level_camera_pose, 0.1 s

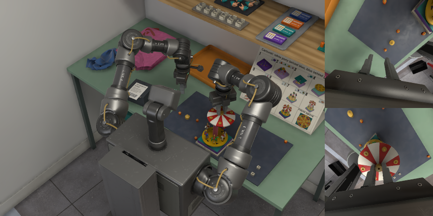R 203 1340 1285, 0 100 0, 96 0 29, 19. L 39 1408 1519, 0 100 0, -26 0 -97, 34. Base. Camera 1566, -3 71 70, 100 5 0
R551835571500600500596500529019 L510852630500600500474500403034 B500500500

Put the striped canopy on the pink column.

R546837573500600500596500529012
